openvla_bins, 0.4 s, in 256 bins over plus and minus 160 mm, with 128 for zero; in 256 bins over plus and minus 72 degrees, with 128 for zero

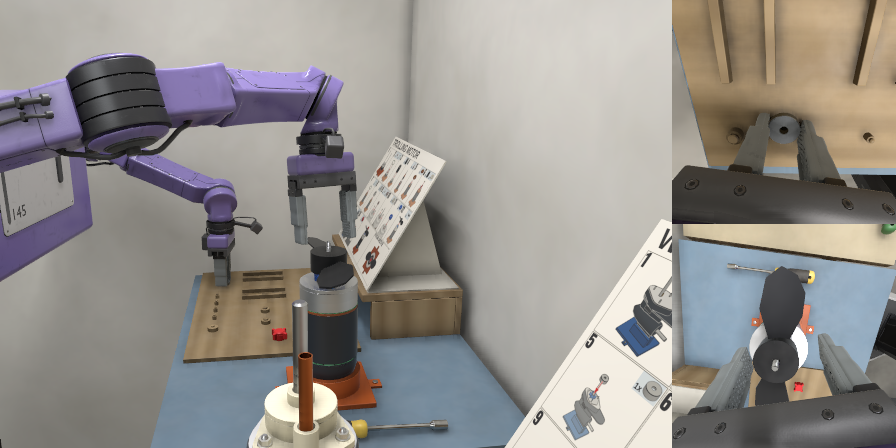R -16 14 898, 7 99 12, -90 11 -43, 72. L -285 137 1451, -1 97 26, -2 26 -97, 33. Base. Camera 535, 0 -97 -26

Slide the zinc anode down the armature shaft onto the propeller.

126 132 113 118 104 113 196 128 128 128 128 128 128 68 128 128 128
